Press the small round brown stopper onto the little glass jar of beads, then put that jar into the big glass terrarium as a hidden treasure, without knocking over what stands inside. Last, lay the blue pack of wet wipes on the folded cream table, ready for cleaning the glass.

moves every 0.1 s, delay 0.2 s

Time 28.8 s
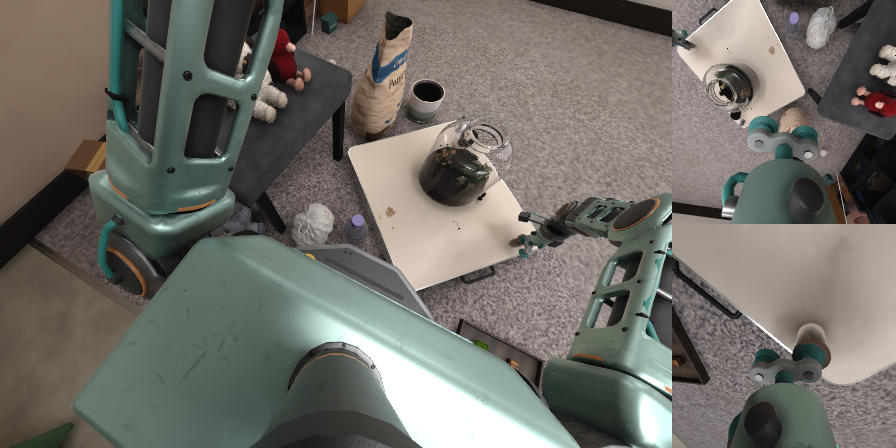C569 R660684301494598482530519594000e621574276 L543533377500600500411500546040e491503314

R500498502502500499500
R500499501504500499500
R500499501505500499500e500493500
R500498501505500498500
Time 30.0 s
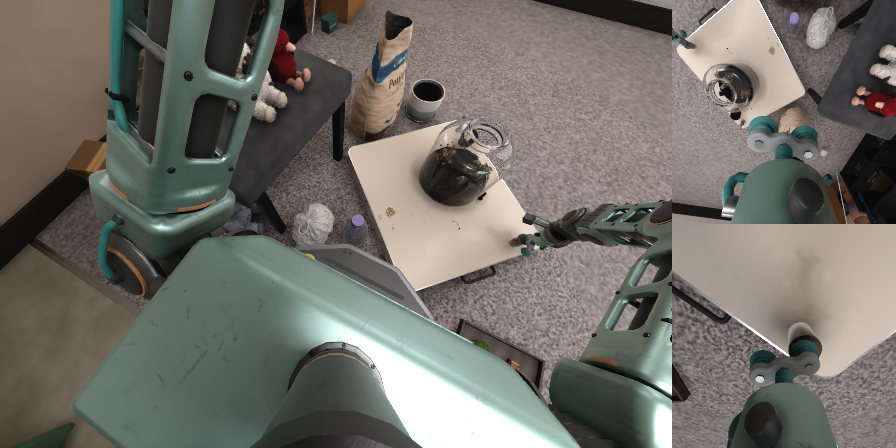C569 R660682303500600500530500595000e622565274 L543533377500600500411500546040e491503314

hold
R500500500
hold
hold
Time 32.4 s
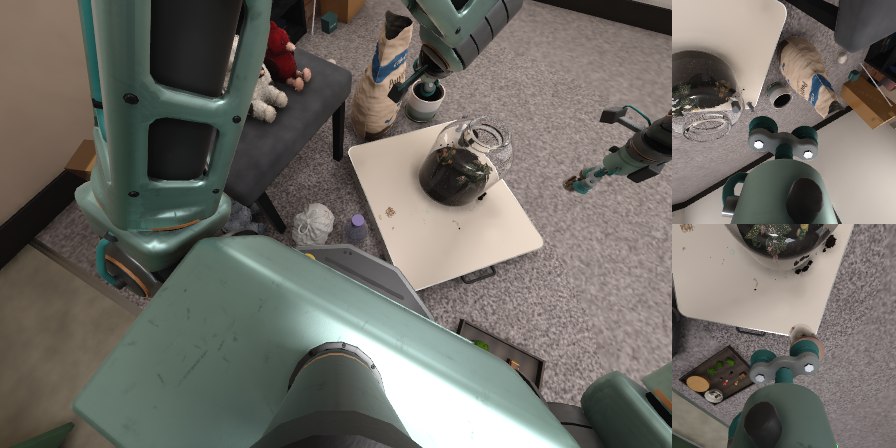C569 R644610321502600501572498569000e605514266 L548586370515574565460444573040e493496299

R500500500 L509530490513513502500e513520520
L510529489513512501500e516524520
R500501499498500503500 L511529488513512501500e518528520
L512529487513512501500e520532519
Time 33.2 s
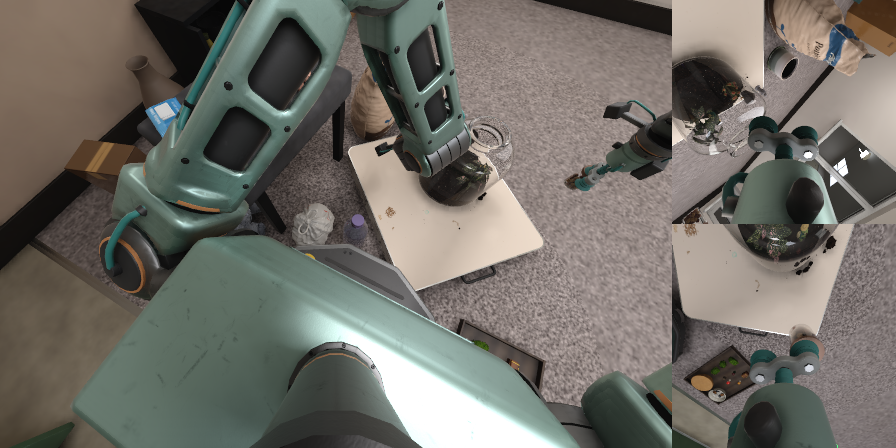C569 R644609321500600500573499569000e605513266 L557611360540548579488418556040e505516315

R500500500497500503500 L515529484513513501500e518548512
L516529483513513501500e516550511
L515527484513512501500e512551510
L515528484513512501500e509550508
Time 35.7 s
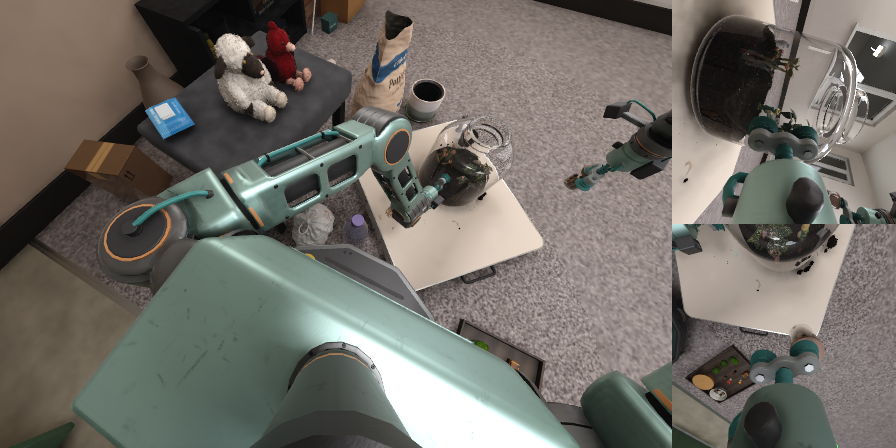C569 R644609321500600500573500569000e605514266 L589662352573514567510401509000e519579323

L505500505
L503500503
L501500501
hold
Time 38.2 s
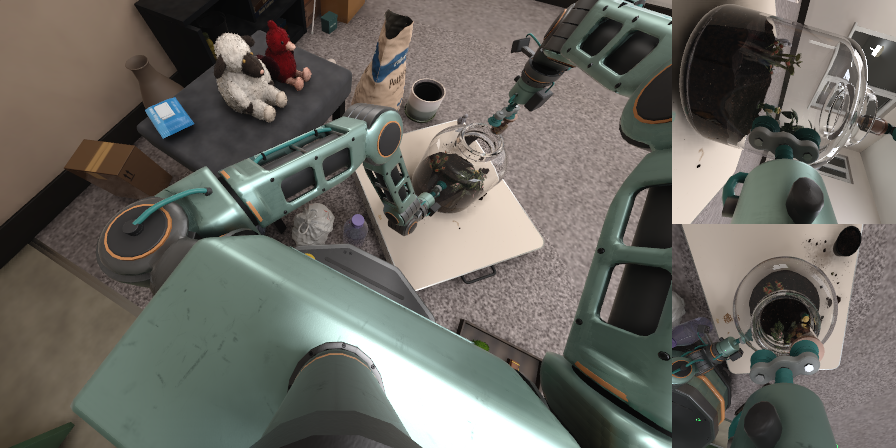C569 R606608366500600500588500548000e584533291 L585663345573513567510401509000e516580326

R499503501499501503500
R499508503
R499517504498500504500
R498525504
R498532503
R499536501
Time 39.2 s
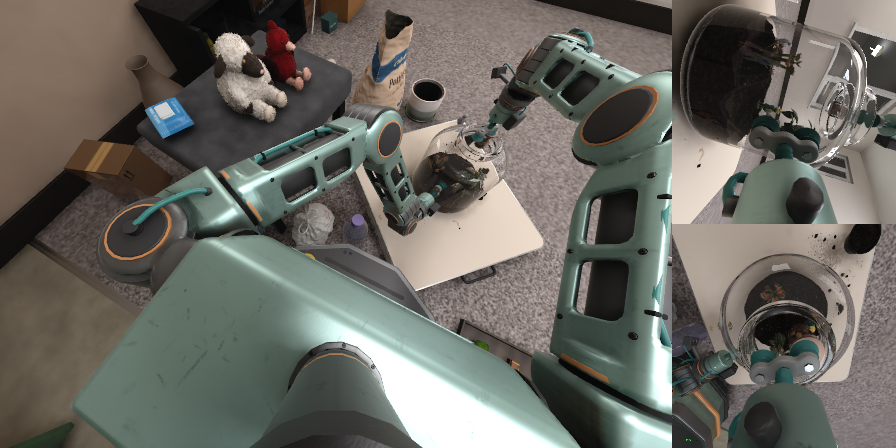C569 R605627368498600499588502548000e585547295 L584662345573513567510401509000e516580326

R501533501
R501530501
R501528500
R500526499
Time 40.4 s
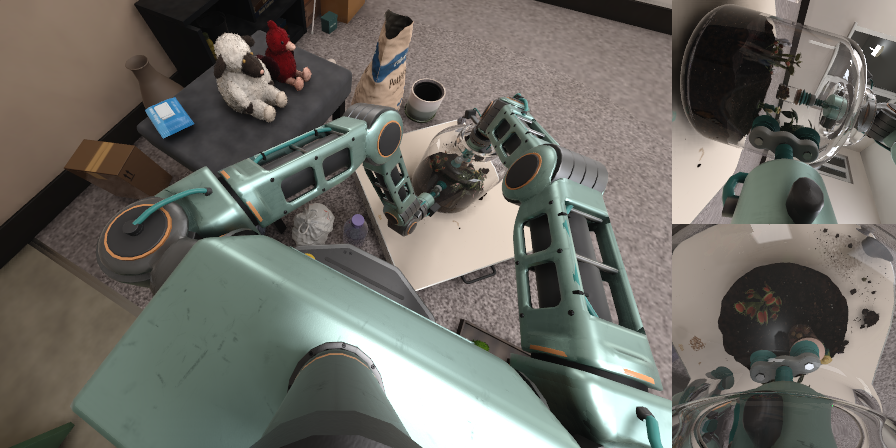C569 R606657369498600499588502548000e584575298 L584662345573513567510401509000e516580326

R499500499500500499530
hold
hold
R500499498
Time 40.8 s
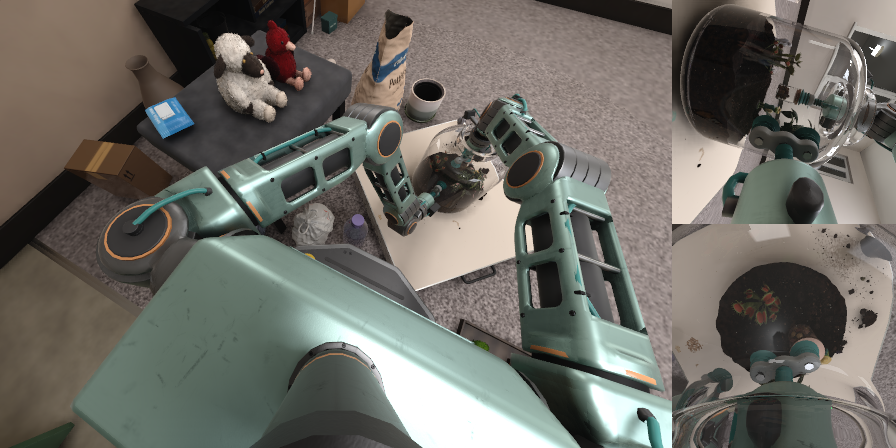C569 R606657369501600501588499548000e584574298 L584662345573513567510401509000e516580326

hold
hold
hold
hold
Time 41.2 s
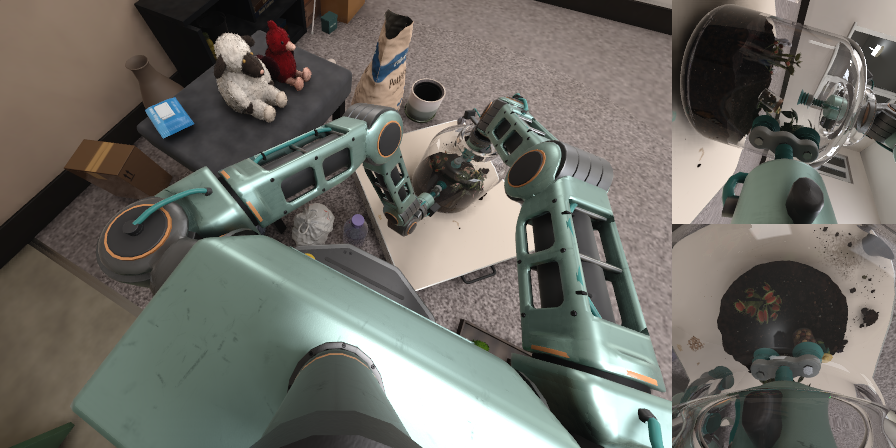C569 R606657369499600500588501548040e584573298 L584662345573513567509401509000e516580326

hold
R501500501
hold
hold
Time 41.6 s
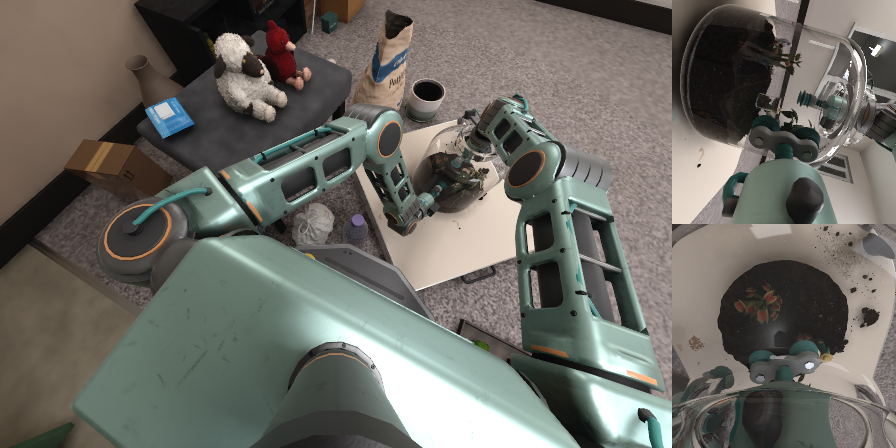C569 R606657369499600499588501548040e584574298 L584662345573513567509401509000e516580326

hold
hold
R500494500
R500486500
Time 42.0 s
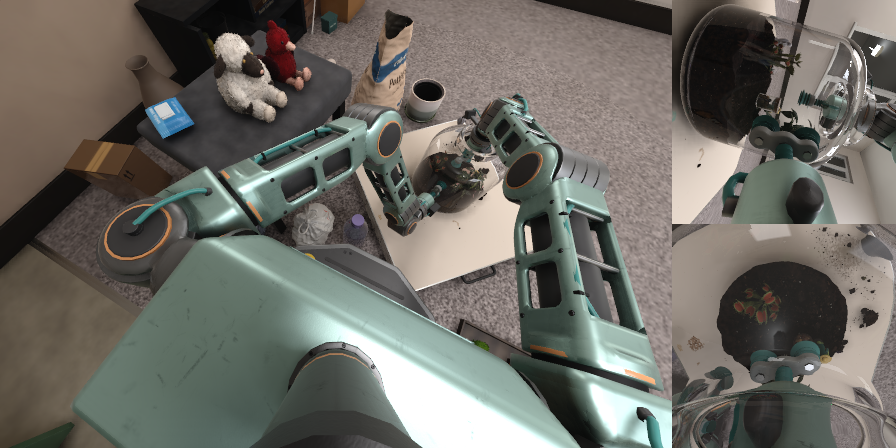C569 R606657369499600499588501548040e584574298 L584662345573513567509401509000e516580326

R499473500
R499464499
R500458498
R500457497
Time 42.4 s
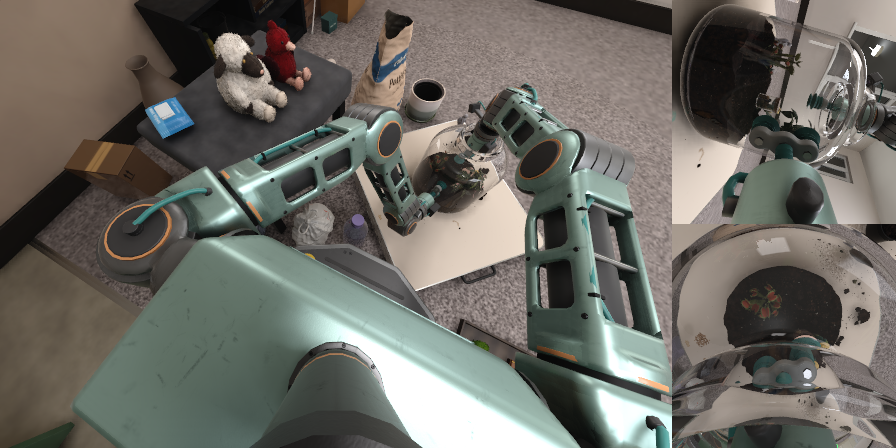C569 R606649369499600500588501548040e585568298 L584662345573513567509401509000e516580326

R500453498
R501450498500499501500
R506453491500496501500e502458489
R512459483499492500500
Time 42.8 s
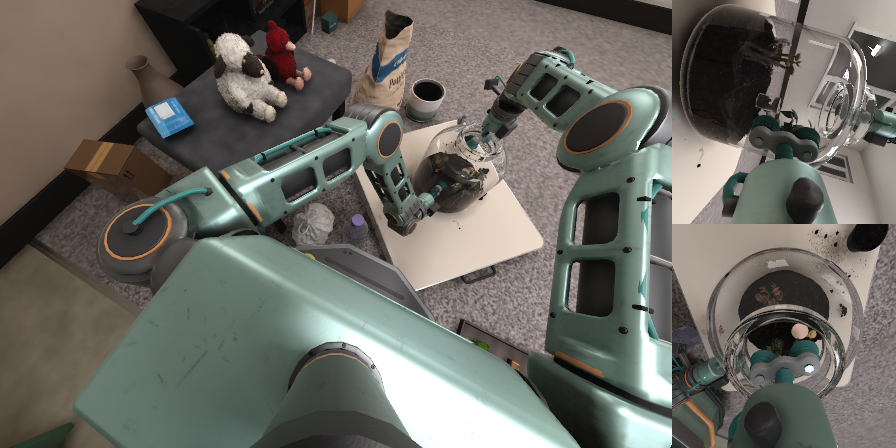C569 R606629368499600500588501548040e585551296 L584662345573513567509401509000e516580326

R520469472499488500500 L500500500
R526482466500484500500 L502500502
R528488463500483500500 L505500506
R527489462500483500500 L509500511
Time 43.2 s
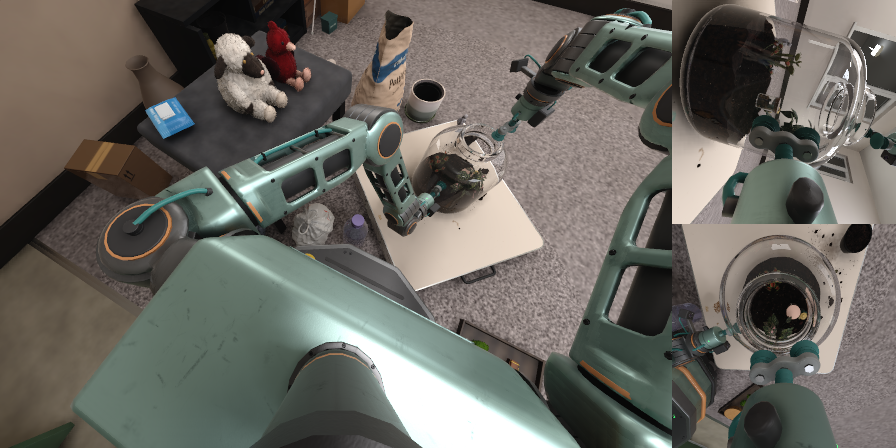C569 R612614359499600500580501560040e588533289 L584663345573513567509401509000e516581326

R528489462500482500500 L512500516
R528489462500482500500 L512500517e498503502
R526490465499484500500 L511500516e496504504
R523491469499486500500 L510500514e497504503
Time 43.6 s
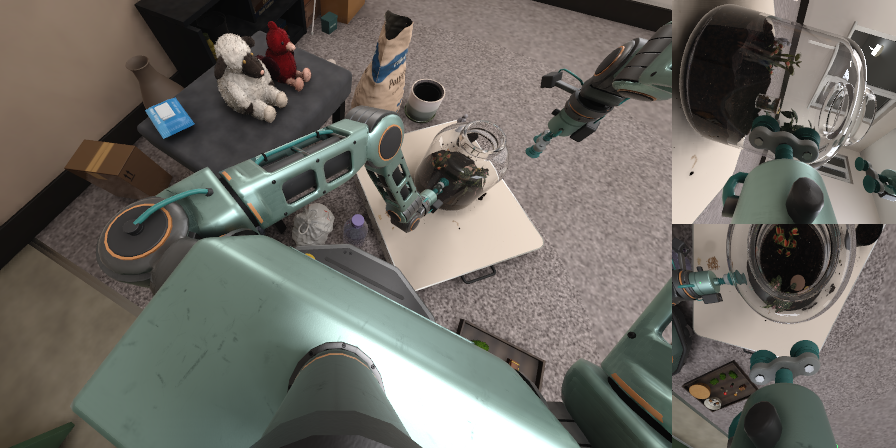C569 R624609343500600501561500579040e593520279 L588663349573513567509401509000e517581326

R516494478500490500500 L507500510e497503503
R510497486500494500500 L505500508e497502503
R504498494499497500500 Le498502503
R502500498 L503500505499500501530
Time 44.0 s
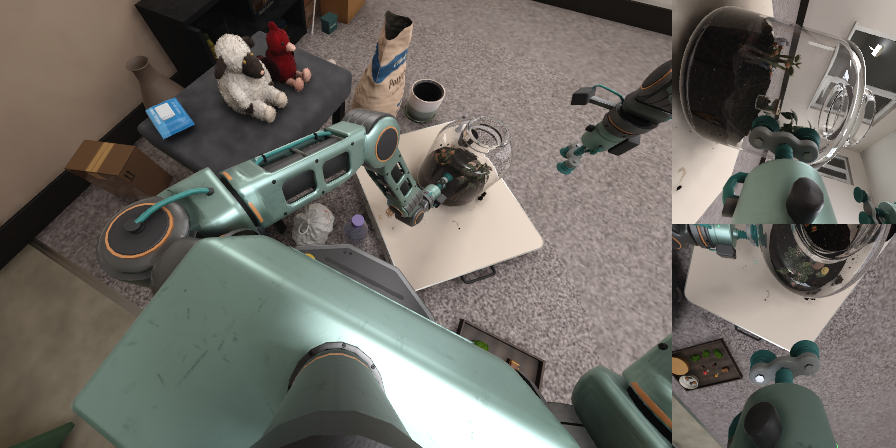C569 R633606331500600501546500589040e596513272 L591663353573513567509401509000e516583326

hold
R500500500
hold
hold
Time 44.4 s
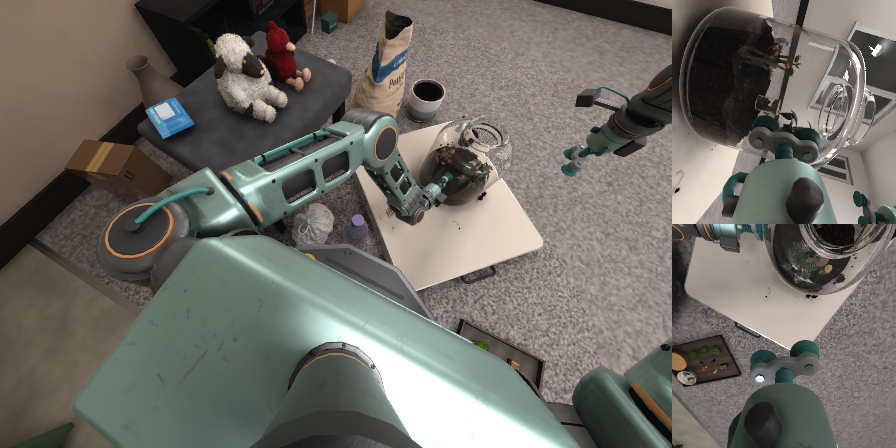C569 R634606330500600500544500590040e596512271 L591663354573513567509401509040e515584327

hold
hold
L498499499
L496497497
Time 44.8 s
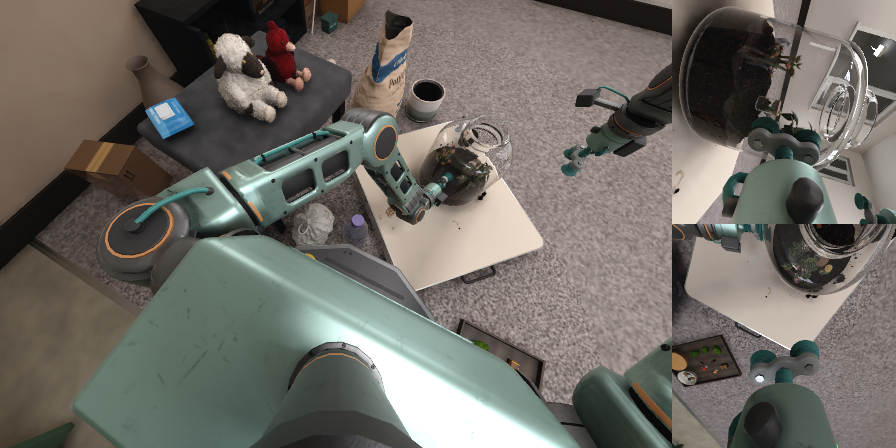C569 R634605330500600500544500590040e596512271 L592663354573514567510401510040e515583327

L492495493
L489495489
L488494489
L488494490
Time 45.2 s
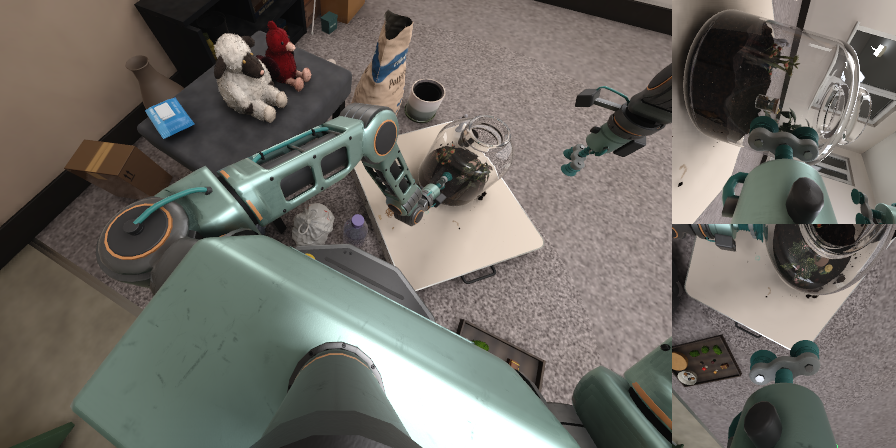C569 R634606330500600500544500590040e596512271 L589661352573514567510401510040e515581328

L491496492
L495497495
L498498497
L499499499
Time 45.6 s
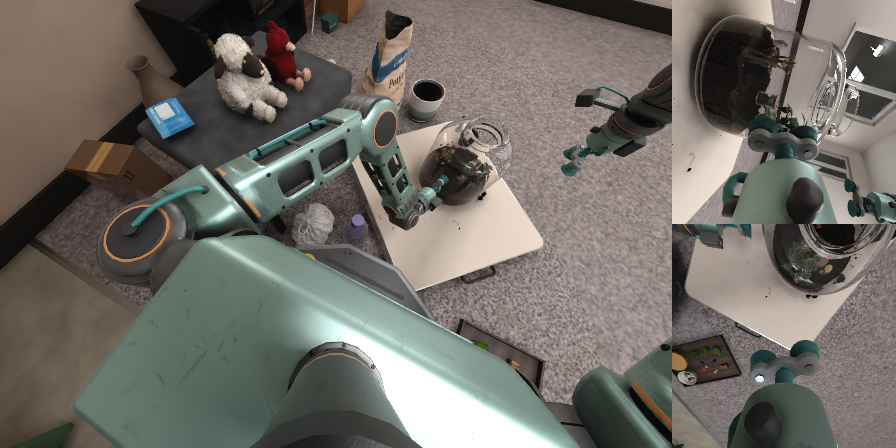C569 R634606330500600500544500590040e596512271 L585659348573514567510401510040e514578329

hold
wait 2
L500500501499500500500
L499499503497502501500
L498497507493503501500
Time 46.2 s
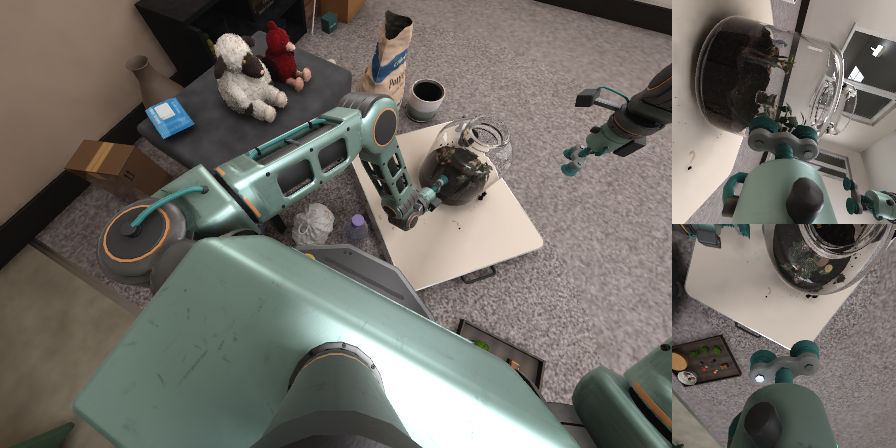C569 R634606330500600500544500590040e596512271 L584659348573514567510401510040e514577330

L496495512489504502500e498476504
Re501499501 L492493516486504503500e498468503
L487490519482503505500e496462504
L479488522479501507500e493454503
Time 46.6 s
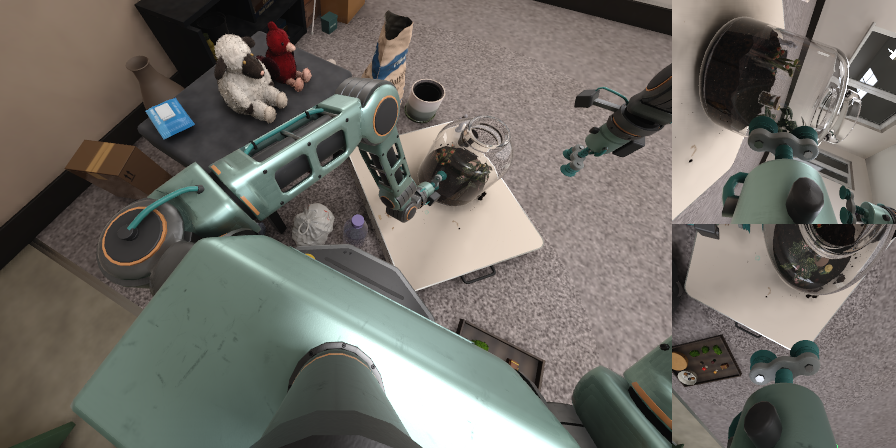C569 R634606330500600500544501590040e596513271 L583658352576524561513403521040e513572331

L470484525476498508500e491448500
L461480525474493510500e487442497
L451476525472488512500e484440493
L441469523472483513500e482438487
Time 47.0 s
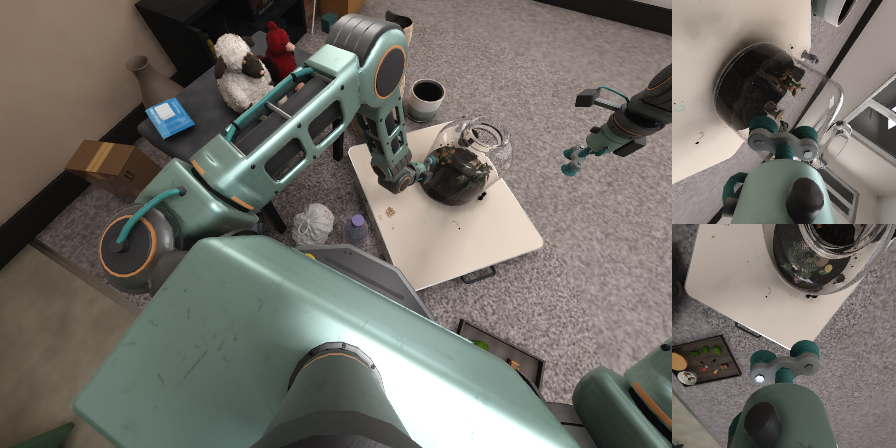C569 R634606330500600500544500590040e596512271 L572652361572549550521417552040e510552332

L432463518472477513500e479438482
L426459511472472513500e477439477
L423456503473469512500e475443473
L424454494476467511500e474448469
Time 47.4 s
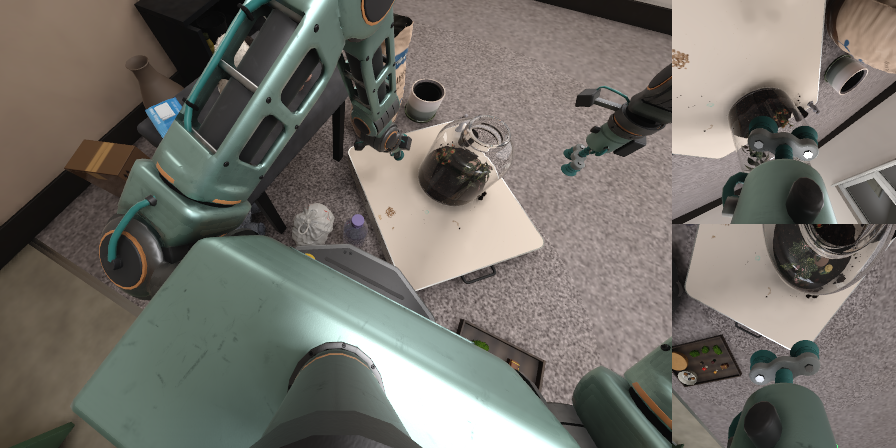C569 R634606330500600500544501590040e596512271 L545637370547579540512449585040e503526327

L426454485478465510500e472453467
L431456478479465509500e472459466
L439460473481467508500e474466467
L448464471484471507500e477472469
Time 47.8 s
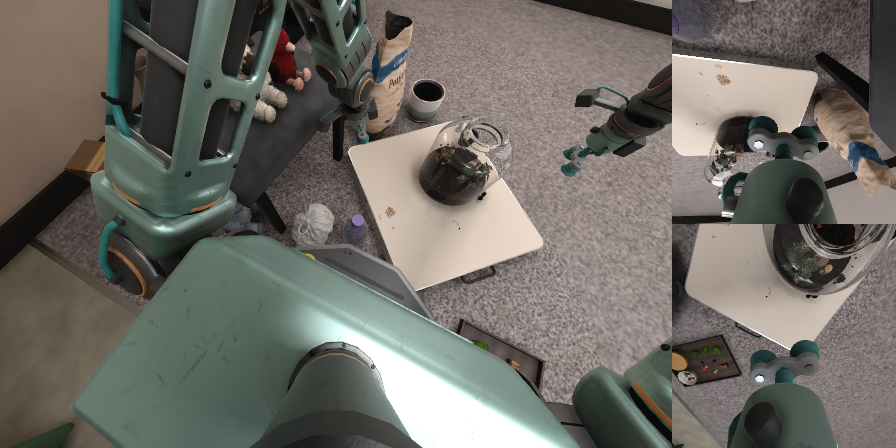C569 R634606330500600500544501590040e596512271 L513618366518595525471480594040e491503314

L458470471486475505500e480478473
L466476473488479504500e483483477
L476482479491484503500e487489483
L485488486494490503500
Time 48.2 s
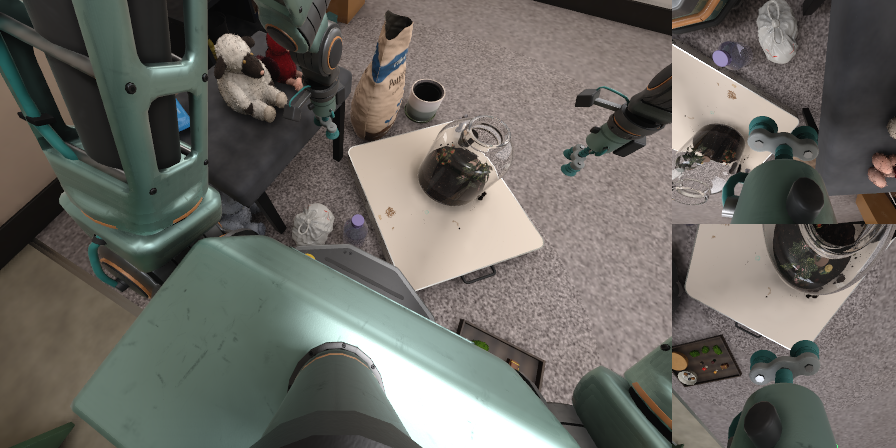C569 R634606330500600500544501590040e596512271 L492603353503600507436497577040e480490301

L493495493497495502500
L498499498
hold
hold
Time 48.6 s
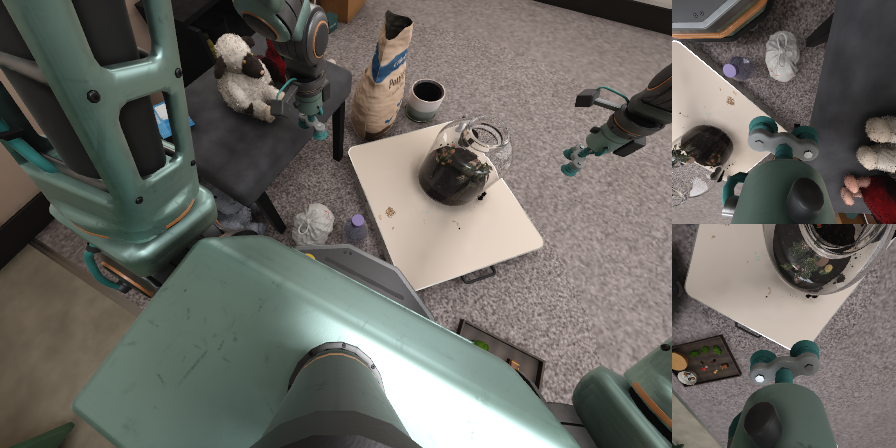C569 R634606330500600500544500590040e596512271 L487599348500600500426500567040e476487295

L494499499500501500500
L486497496
L474493492500502500500
L463491489500503500500
L455490487500503500500
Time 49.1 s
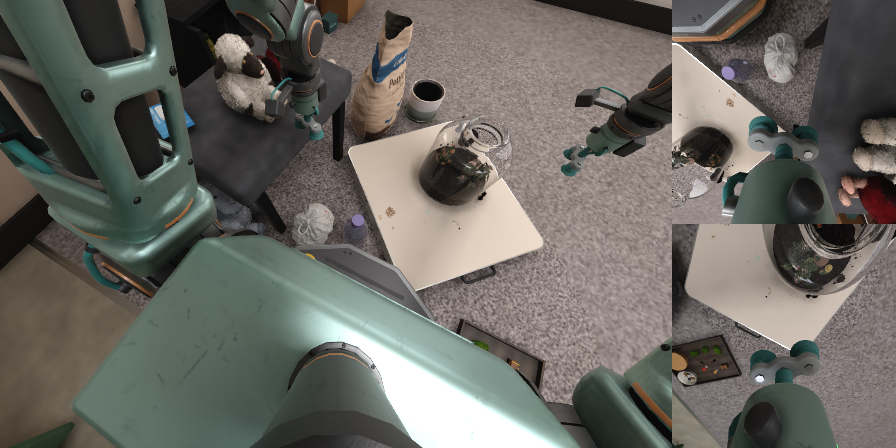C569 R634606330500600500544500590040e596512271 L484598347500600500427500568040e475486294

L450489487499503500500
L447489491499504500500e484494487
L446491495500505501500e497498493
L448492501500505501500e507502503
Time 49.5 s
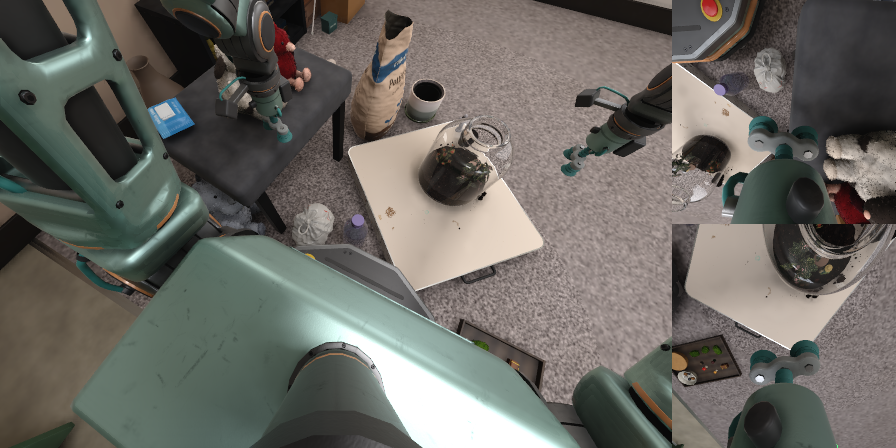C569 R634606330500600500544501590040e596512271 L465594342501600500430500571040e465482288

L448492505500505501500e511505515
L447494512500505501500e510508526
L449495518500504501500e506512536
L452496523e499514542
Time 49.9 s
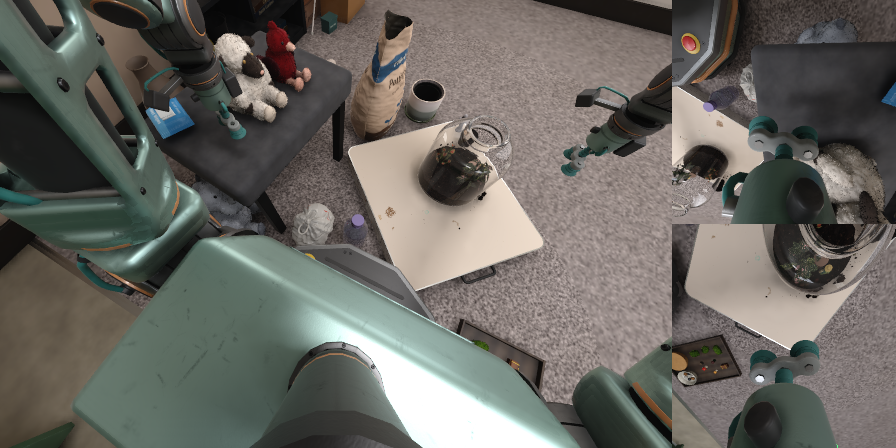C569 R634606330500600500544500590040e596512271 L442590341501600500435501576040e465482289

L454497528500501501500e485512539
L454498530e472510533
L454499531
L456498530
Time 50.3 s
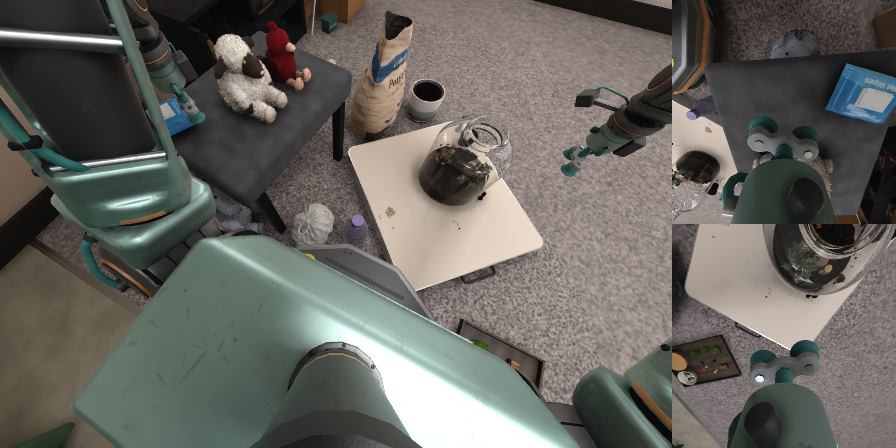C569 R634606330500600500544500590040e596512271 L421588351500600499438501579040e463487305

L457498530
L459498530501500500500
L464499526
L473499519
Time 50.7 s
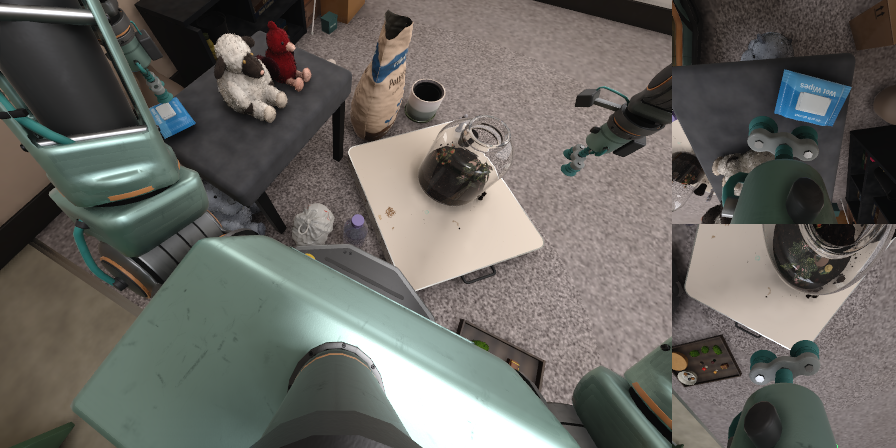C569 R634606330500600500544500590040e596512271 L401587364500600499438501579040e447491316

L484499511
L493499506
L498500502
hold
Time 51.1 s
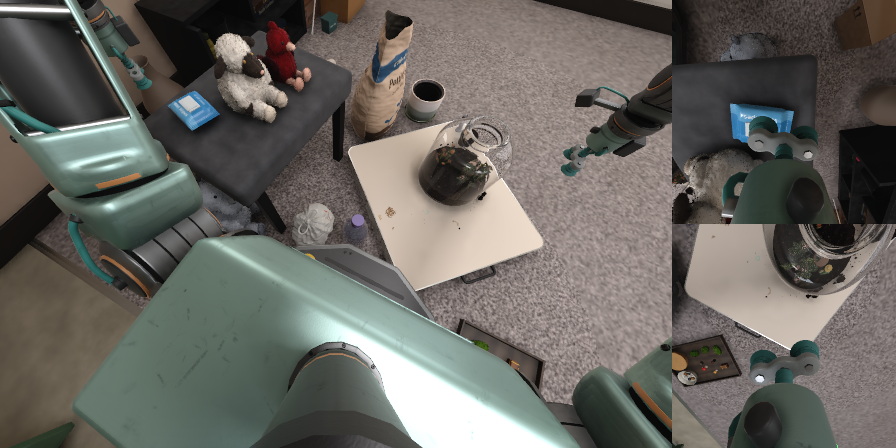C569 R634606330500600500544500590040e596512271 L389587372500600499438501579040e436496321

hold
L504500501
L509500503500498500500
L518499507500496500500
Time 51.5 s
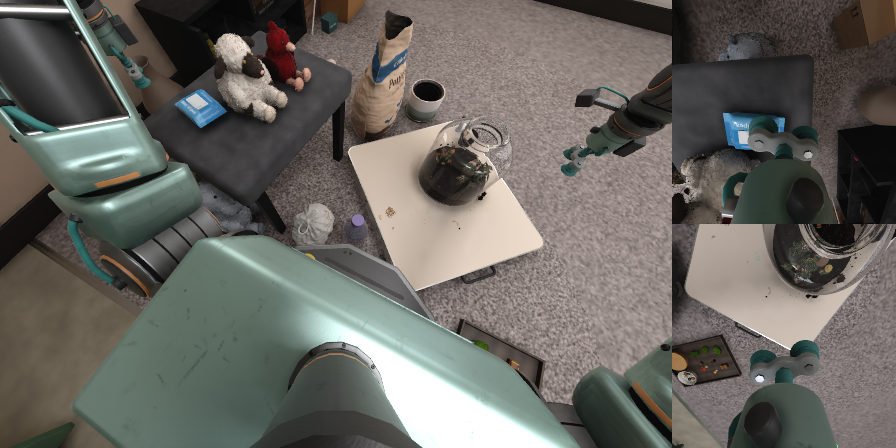C569 R634606330500600500544500590040e596512271 L389587373500600500438500579040e436496321

L525499510500494500500
L528500511500493500500
L527500511500493500500
L520500509500495500500
